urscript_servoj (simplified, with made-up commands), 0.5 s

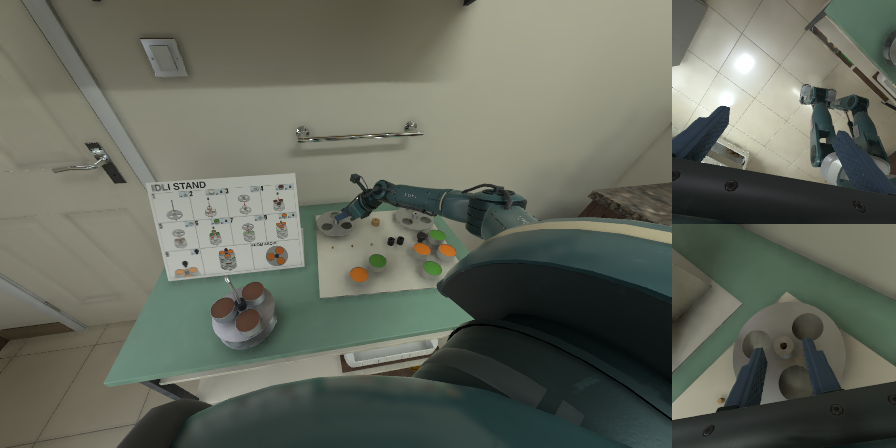R joints 53 57 -71 60 -69 31 -45, 618 -428 80, 65 30 -70, 42 -91 0, 39. L joints 22 135 0 107 138 -99 12, 277 401 502, 0 0 -100, 0 -100 0, 110. Torso joints 421. Base. Head -34 41. Camera 99 -47 597, 62 -42 -66, -56 -83 0
right: servoj([0.9324, 0.9945, -1.2326, 1.0503, -1.1989, 0.5470, -0.7847])
right: rq_move(166)
left: servoj([0.3824, 2.3493, 0.0000, 1.8683, 2.4068, -1.7362, 0.2124])
left: rq_move(0)
set_torso([0.421])
set_base([0.000, 0.000, 0.0000])
set_head([-0.5999, 0.7209])

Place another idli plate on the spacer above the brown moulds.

right: servoj([0.9089, 0.8818, -1.1989, 0.9002, -1.1653, 0.5494, -0.8856])
set_head([-0.5984, 0.7207])
